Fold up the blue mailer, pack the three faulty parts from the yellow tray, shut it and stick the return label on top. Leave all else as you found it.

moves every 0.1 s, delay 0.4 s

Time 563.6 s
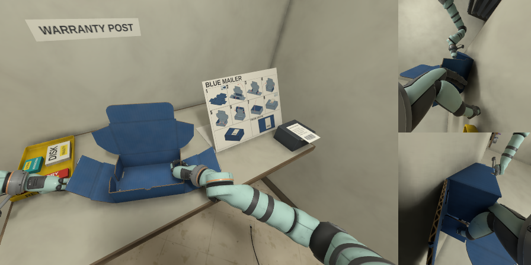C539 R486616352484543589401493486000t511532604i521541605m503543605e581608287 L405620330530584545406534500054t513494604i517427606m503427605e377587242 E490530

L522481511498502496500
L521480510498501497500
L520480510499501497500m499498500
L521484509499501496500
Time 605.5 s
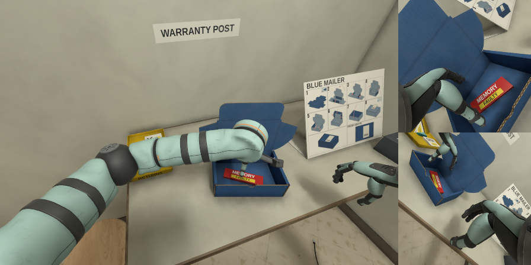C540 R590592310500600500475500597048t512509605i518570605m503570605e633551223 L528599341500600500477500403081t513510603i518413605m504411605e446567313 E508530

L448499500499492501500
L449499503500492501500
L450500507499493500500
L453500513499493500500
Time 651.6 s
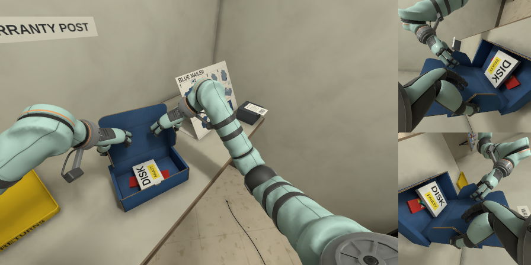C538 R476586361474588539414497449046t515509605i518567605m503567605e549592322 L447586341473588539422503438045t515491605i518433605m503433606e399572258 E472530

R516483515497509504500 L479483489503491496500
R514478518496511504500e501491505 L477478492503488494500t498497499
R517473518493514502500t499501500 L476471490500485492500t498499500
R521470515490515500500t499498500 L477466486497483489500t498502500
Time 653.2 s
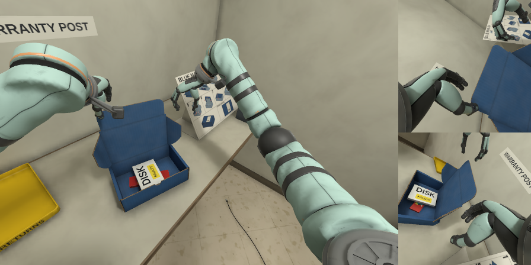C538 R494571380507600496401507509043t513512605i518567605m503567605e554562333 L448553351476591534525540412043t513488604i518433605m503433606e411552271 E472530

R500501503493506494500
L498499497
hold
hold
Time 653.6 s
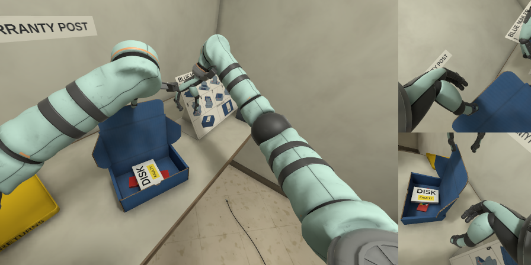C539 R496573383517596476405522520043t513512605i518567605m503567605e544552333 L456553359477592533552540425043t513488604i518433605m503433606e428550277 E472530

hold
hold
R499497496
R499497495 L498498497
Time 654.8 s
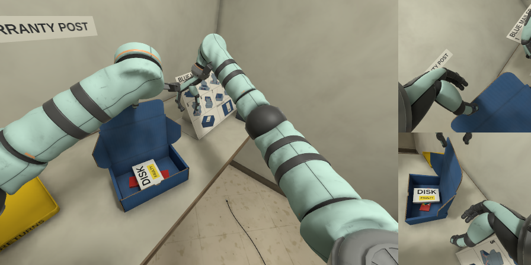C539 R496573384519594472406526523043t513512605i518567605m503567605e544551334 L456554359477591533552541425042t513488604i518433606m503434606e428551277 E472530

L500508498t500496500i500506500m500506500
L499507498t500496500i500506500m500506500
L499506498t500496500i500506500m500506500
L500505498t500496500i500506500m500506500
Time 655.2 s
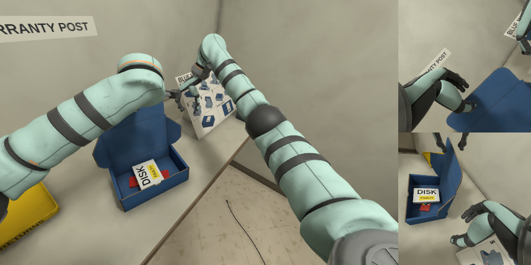C538 R496573384519594472406526523043t513512605i518567605m503567605e544551334 L456559358477591533552541425027t513482604i518442606m503442606e428554277 E472530

L500503498t500496500i500506500m500506500
L500502498t500496500i500506500m500506500
Lt500495500i500506500m500506500
Lt500495500i500507500m500506500
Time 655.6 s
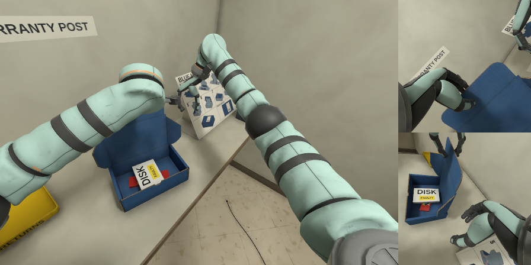C538 R496573384519594472406526523043t513512605i518567605m503567605e544552334 L456562358477591533552541425016t513477605i518448606m503449606e427556277 E472530

Lt500495500i500506499m500505499
L499499498t500495500i500504499
L500499497501500501500t500499499
L505499490503500502500t500493498i500505499m500503499
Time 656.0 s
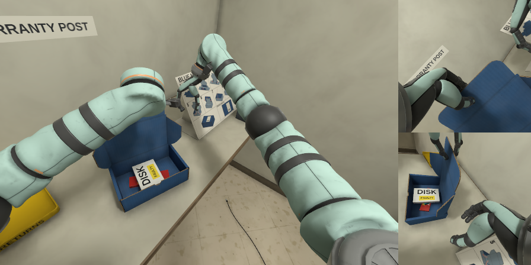C539 R496573384519594472406526523043t513512605i518567605m503567605e544552334 L456563358477591533552541425006t513473605i518454606m503455606e427557277 E472530

L510501483507500504500t501487495i499509496m501505497
L513504479510500507500t501484494i499511495m501506497
L513506479512500509500e498515497
R500498497 L511508482514500510500t501485494i499510496m500506497e497512496
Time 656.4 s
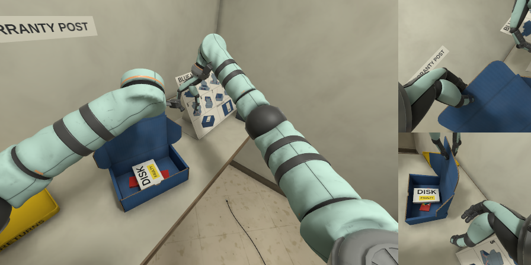C539 R496574384519594472406526523043t513512605i518567605m503567605e544552334 L457563357476590535551543426001t513471604i518457605m503457606e427558276 E472530

L508510486515500511500e497512496
L506513490515500511500t501486495e497511497
L503515494515500510500e497509497
L500517498515500510500t502488496i497512495e497507497
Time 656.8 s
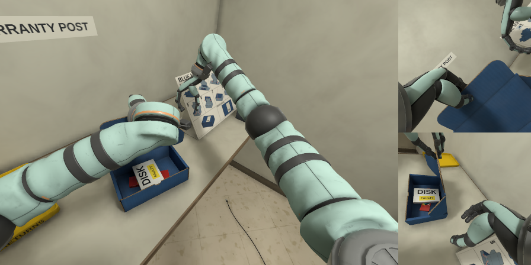C538 R496574384519594472406526523043t513512605i518567605m503567605e544552334 L463565349463576553543565437000t513469604i519458605m503458605e426565275 E472530

L498519501515499511500t501488496e499506498
L497521502515499511500
L496520502515500511500
L496518502515500511500
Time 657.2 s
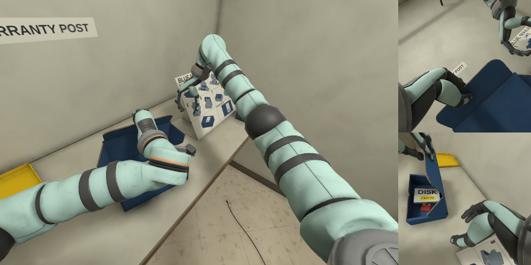C538 R496574385519594472406526523043t513512605i518567605m503567605e543552335 L464569347453554569531584455000t513466603i517456606m503456606e424569275 E472530

L496516501515500510500t502486494
L496513501511500507500
L496510501506500505500
L496507501502500502500
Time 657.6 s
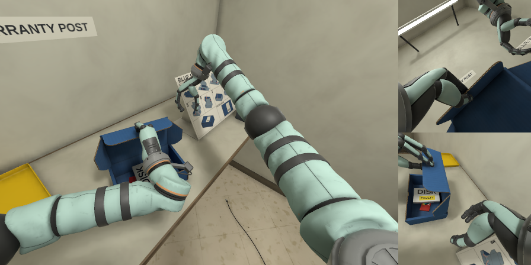C538 R496574384519594472406526523043t513512605i518567605m503567605e543552334 L464575347446531578518595474000t512468604i514457606m502456606e426573273 E472530

hold
hold
hold
Rt500495500i500505500m500505500 L496496501492500494500t501493497i502508497m501505498e496492502
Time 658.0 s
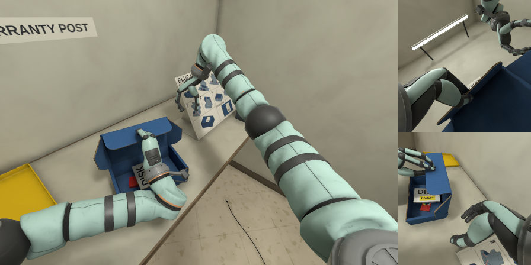C538 R496574384519594472406526523043t513512605i518567605m503567605e543552334 L463578348444516581508599487000t512468604i514456606m502455606e427576273 E472530

L496488501485500489500t500501500i500501500m500501500e493486503
L497484500483500488500i499499500m500499500e493487502
L498481499484500488500t500501500i499498500m500497500e495488502
L500479497485500489500t500502500i499498500m500497500e498490502
L503477493486500491500t500503500i499493501m500496500e501493502
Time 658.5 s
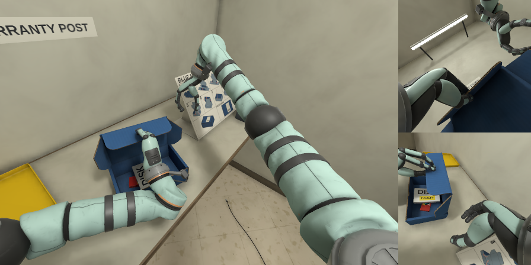C538 R496574384519594472406526523049t513509605i518570605m503571605e543552334 L463576348445528579515596477001t512469604i515455606m503455606e425573273 E472530

L506477489490500493500t500509500i500490498m500490499e504496502
L504478488492500495500t500515501i502485499m500486499e503497502
L489477490486504495500t500519501i502481499m501483499e487490499
L473476492478508493500t500519501i503479500m501483500e470482494
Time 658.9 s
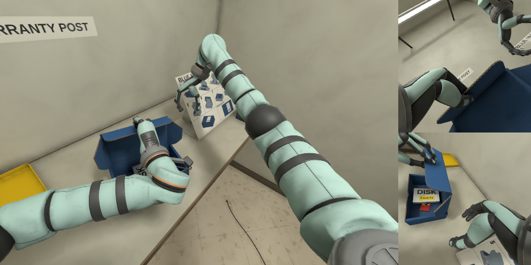C538 R496574384519594472406526523052t513507605i518572605m503572605e544552334 L464570347451551571529586458004t512471604i514455606m503452606e425569273 E472530

L466476492475510492500t500512500e466477491
L465478492475511492500t500505500
L468485493476512492500i501498500
L470493494477513490500
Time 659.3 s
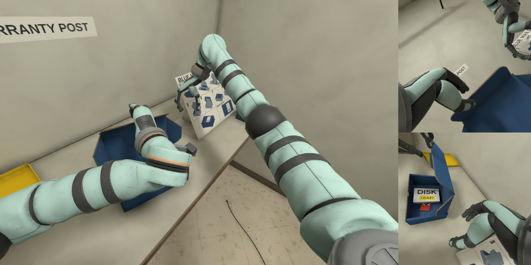C539 R496573384519594472406526523052t513507605i518572605m503572605e543552334 L462561343459569560534572440036t512486605i515439605m503437605e419565273 E472530

L471502496478513488500
R499499497 L471510498479514487500
R495503494 L471515499479514487500
R490507491 L472517499479514487500
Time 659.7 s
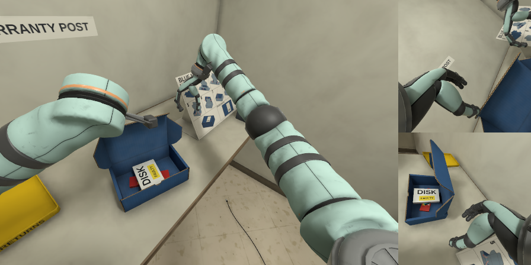C538 R496573384519594472406526523052t513507605i518572605m503572605e544552334 L448554340478591535527540412053t512494605i517428605m503428605e407557268 E472530

R489508489501500501500 L474518499480514487500
R489508489 L477520499481513488500
R489508489 L484524498485511491500
R489508490 L491529498490508493500
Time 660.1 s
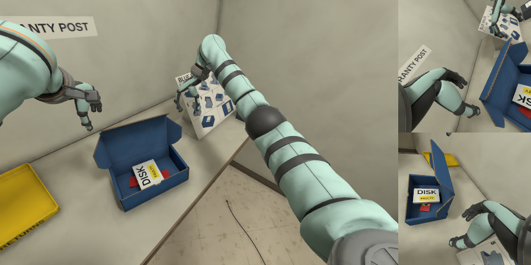C538 R495575383520594472406526523052t513507605i518572605m503572605e544554334 L436560339502600504511504401053t512494605i517428606m503428605e401558263 E472530

R489507490 L499535498494504496500e507523501
R489507490 L505536498e507526499
R493504493 L506522498e505516499
L503505498500500500500
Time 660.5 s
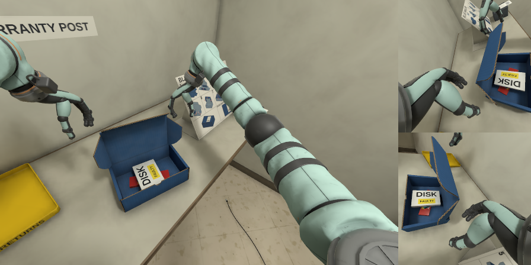C538 R489580379519594473406525523052t513507605i518572605m503572605e545559333 L428572338518595475490477403053t512494605i517428606m503428605e401560263 E472530

L501499498
hold
hold
hold
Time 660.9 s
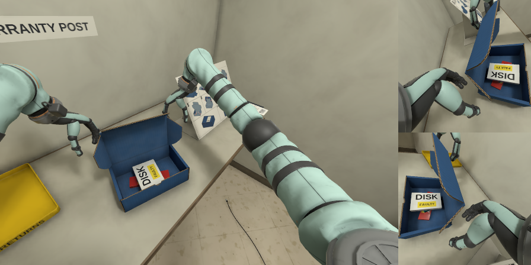C538 R486582376519594473406525523052t513507605i518572605m503572605e544561333 L429583337519594473488475404053t512494605i517428606m503428605e403568262 E472530

hold
R501498499 L501498499
hold
hold
hold
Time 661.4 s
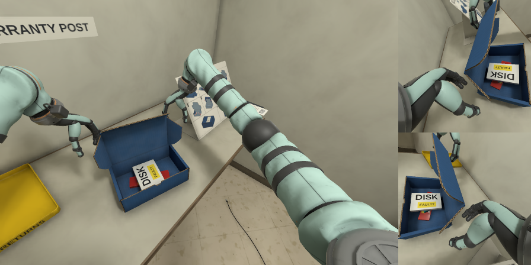C538 R486582376519594473406525523052t513507605i518572605m503572605e544561333 L429583337519594473488475404053t512494605i517428606m503428605e403568262 E472530

R496506494501500501500e496510498 L505506501501500501500
R491512490502500501500 L511512505502500501500
R487510488 L515509508
R486503488 L516503508
R486500486502500501500 L516500507502500501500
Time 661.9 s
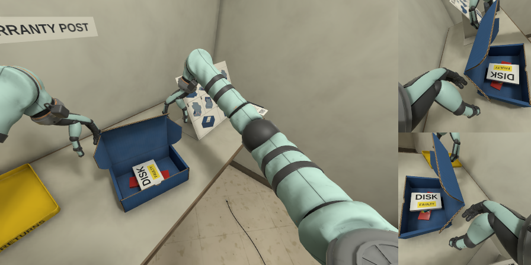C538 R486583377518594473406525523052t513507605i518572605m503572605e544563333 L430583338518594473488475404053t512494605i517428606m503428605e403568263 E472530

R488499484504500503500 L517499505505500503500
R493500481509500507500 L519500498510500507500t501499500
R498502478514500510500 L520502493514500510500
R501502481513500509500 L517502492512500509500t503497500
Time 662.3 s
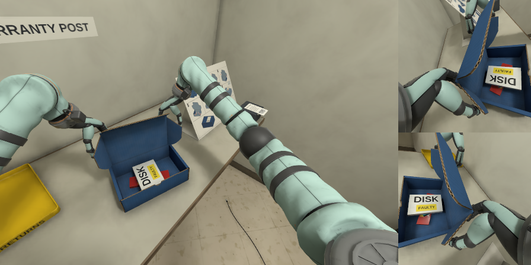C538 R480587372518595475406524523053t513507605i518572605m503572605e543567332 L436587342518595474489476404053t512494605i517428606m503428605e408569266 E472530

R502502487510500507500t502503500 L511502493509500507500t503496500
R502503489510500507500t504504500 L509503492510500507500t505495500
R504505487512500507500t505505500e514527488 L510505490511499509500t506494501
R506507486514501508500t506506501e515531484 L511507488512499511500t506493501
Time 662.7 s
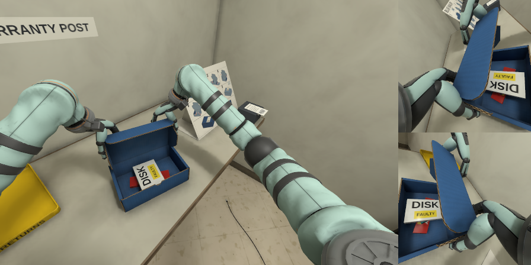C538 R477588365505600492404507526056t510504604i518572605m503572605e552577330 L443588342506600492490493401056t510497604i517428606m503428605e407575263 E472530

R507508486515501509500t506506501e516532480 L510508487514499511500t507493501
R507509487515501509500t506506501 L510509488514499511500
R506510487515501509500t506506501 L509510489514499512500t507493501
R506511489516501509500t506506501 L508511489514499512500
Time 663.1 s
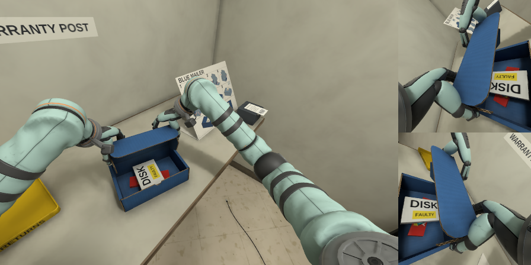C538 R479590361494600506404493525055t510504604i518572605m503572605e560588324 L446589338496600507490507401056t510496604i517428606m503428605e405582259 E472530

R507512491516501510500t506506501 L506512489514499511500
R509512493515501509500 L503512488514498511500t505494500
R511512496514501508500t504505500 L499512488513498510500
R512510500511501507500e508520470 L496510489510499508500
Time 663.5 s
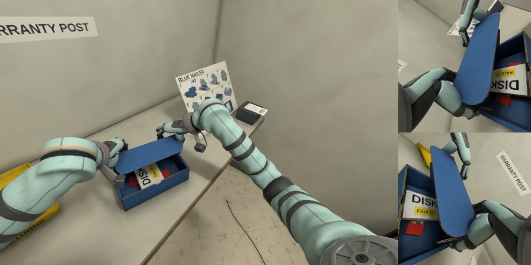C538 R483594357479594528406472522054t512506604i518572605m503572605e567602313 L448594334481594530487528405053t512494604i517428606m503428605e404590252 E472530

R511508502508501505500t501502500 L493506489507499506500t501499500
R506504502505501503500t499500500 L490495493499500499500t500501500
R503501500t497496500 L489482498491500494500t497503500
Rt496496500i500497500 L491472499489500493500t496504500
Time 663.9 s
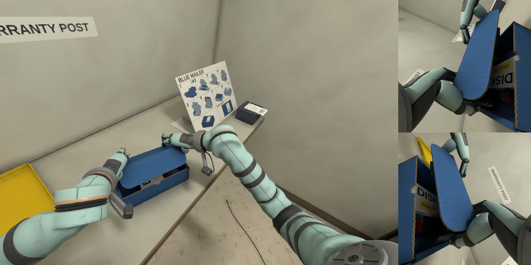C538 R486598356467582547412456514050t516510605i518572605m503572605e573613298 L448598330468582547483544412049t516489605i517428606m503428605e402596245 E472530

Ri500496500 L496468500492500495500
Rt498498500i500495500 L504466501496500498500t498503500
L512467503
Ri501494500 L523476505
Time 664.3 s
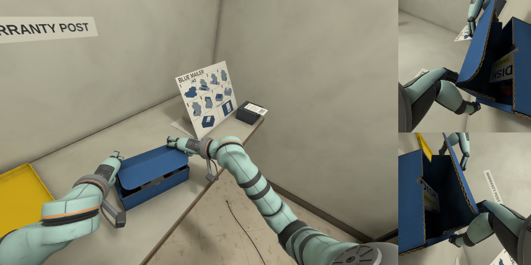C538 R489600356464577552414451512052t515510605i517575605m503572605e574615295 L445595328470585543484540410050t516490605i517428606m503428605e400593246 E472530

L532486508e523491525
Ri501493500 L538491509e527492524
L539494509e530494522
Ri500493500 L539498505501500500500e529497517
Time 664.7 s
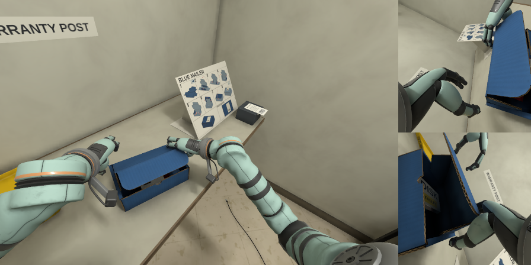C538 R489600356464577552414451513054t513507605i517575605m503572605e574615295 L448581329473588539485536408053t513493605i517428606m503428605e405587255 E472530

Ri500492500 L539503500503500501500e523495514
R500499499 L538509495504500502500e517493512
L535513492504500502500e517499508
Ri499492500 L522514497
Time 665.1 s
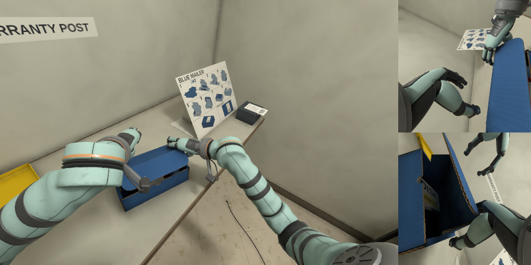C538 R489600356464578552414451513054t513507605i518574605m503572605e574615295 L466579333473588539485536408053t513493605i517428606m503428605e418585265 E472530

L508513503
L500514504501501501500
R499498501499499498500 L497513502
R492490510494496493500 L498507500501500500500
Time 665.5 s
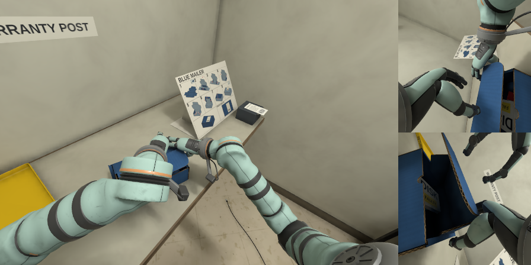C538 R489600356464578552414451513053t513507605i518573605m503572605e574615295 L480583332470585543485540410053t513493605i517428606m503428605e425584268 E472530

R484481521489493488500i500496501 L498502500
R479482526489489486500i500502500
R477486526491486486500i501505500e471456546
R475489523492484486500i501506500e464459538
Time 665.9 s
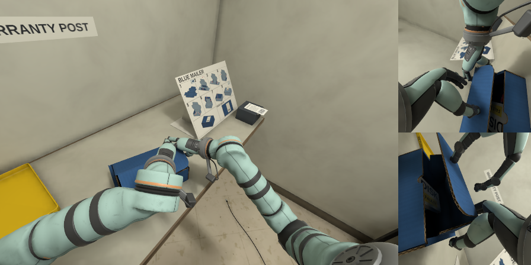C538 R488600358465580550412454512051t513507605i517568605m503572605e573611301 L480589334469584544484541410053t513493605i517428606m503428605e424585268 E472530

R474493520493483486500e459459531 L500498498t499499500
R474500514493482487500i500502500e456464522
R474506507493481489500
R474512500493481490500
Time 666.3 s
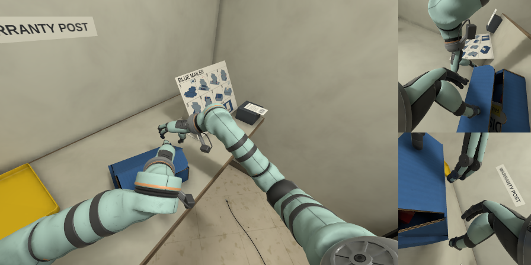C538 R479594368476592531403475501051t513507605i518569605m503572605e561592321 L480590334469584544484541410053t513494605i517428606m503428605e423585267 E472530

R474516495493482490500
R477521491494484492500
R480523488495488494500
R487522486497493496500
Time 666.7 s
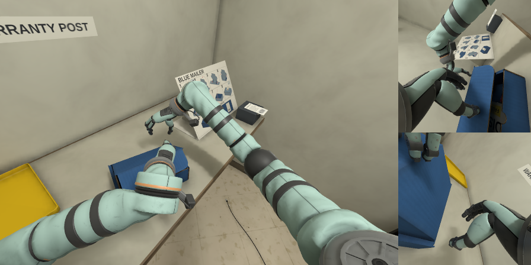C538 R468596374488598514404492474053t513507605i518572605m503572605e541577329 L480590334469584544484541410053t512493604i517428606m503428605e424585267 E472530

R494519486499496498500
R499513487
R502506489
R503502493
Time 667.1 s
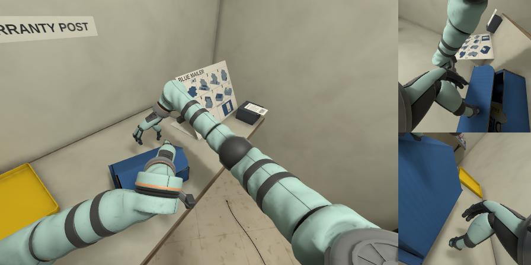C538 R458607369498600503412499453053t513507605i518572605m503572605e527572327 L480590334469584544484541410052t512493604i517428606m503428605e424585267 E472530

Lt501501500
hold
hold
L499501500501500501500
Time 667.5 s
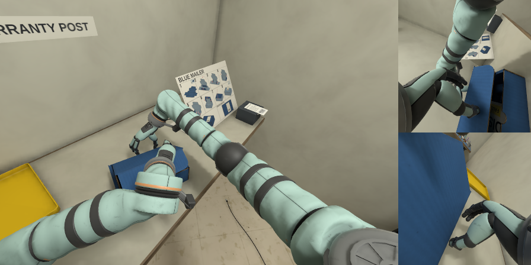C538 R458611365498600503412500452053t513507605i518572605m503572605e528577326 L480590334469584544484541410052t512493604i517428606m503428605e424585267 E472530

L499503502
L498507503503500502500
L496510504504500502500
L495510506504500502500
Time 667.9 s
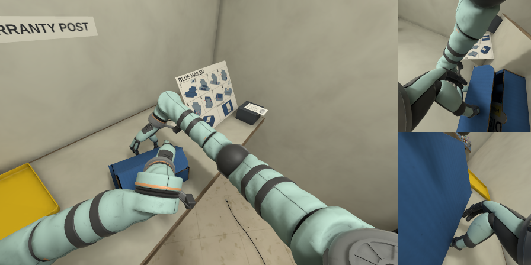C538 R458611365498600503412500452053t513507605i518572605m503572605e529577326 L480590334469584544484541410053t512494604i517428606m503428605e424585267 E472530

L494509508503500502500
L493508508t500497500i501500500
L493505508m500501500e492493500
L494503506t499493500i500503500m500502500
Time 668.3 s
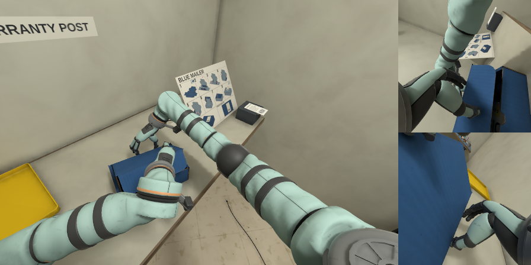C538 R458611365498600503412500452053t513507605i518572605m503572605e528577326 L478594337466581548482545413055t513496604i517428606m503428605e422585267 E472530

L496502504501501500500t499488500i500506500m500503500
L499504500504500502500t499492500i500504499
L501507497507500505500
L502509497508500506500t500495500i500502500
